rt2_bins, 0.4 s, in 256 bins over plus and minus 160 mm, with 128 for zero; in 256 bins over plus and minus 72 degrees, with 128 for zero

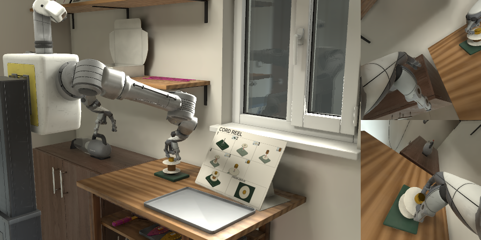R 695 -20 89, 1 1 -100, 15 99 1, 20, tips 16 26 122, 17 76 123, 7 47 79, -11 43 71. L 517 289 217, 0 0 -100, -99 -12 0, 104, tips 9 11 133, 26 -112 135, 7 -113 135, -11 -43 71. Base. Camera -703 -1446 673, 70 69 -19, 70 -72 -1

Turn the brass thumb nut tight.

0 127 128 127 129 128 145 217 128 131 128 128 129 128 128 128 129 128 128 128 128 128 128 128 128 128 0 128 128 128 128 128 128 128 128 128 128 128 128 128 128 128
